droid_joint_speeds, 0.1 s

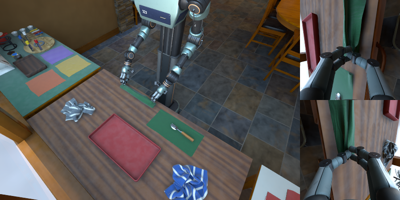R joints -35 -5 96 25 -25 -27, 322 -161 817, 62 20 -76, 77 -1 63, 0, tips 0 -5 144, 12 5 145, -12 6 145. L joints -35 -5 96 30 -26 -33, 317 150 817, 61 -25 -75, -77 1 -63, 0, tips 0 0 141, 12 -3 145, -12 0 144. Torso joints 901. Base. Camera 897 564 1724, -49 -38 -78, -61 79 0

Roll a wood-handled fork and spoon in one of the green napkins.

[-0.01, 0.01, 0.00, 0.09, 0.03, -0.06, 1.00, 0.000, -0.056, 0.021, 0.000, 0.039, 0.015, 0.000, 0.035, 0.016, -0.01, 0.01, 0.02, -0.01, -0.01, 0.01, 1.00, 0.000, 0.079, 0.045, 0.000, -0.064, 0.030, 0.000, -0.065, 0.029, 0.000, 0.000, 0.000, 0.00]
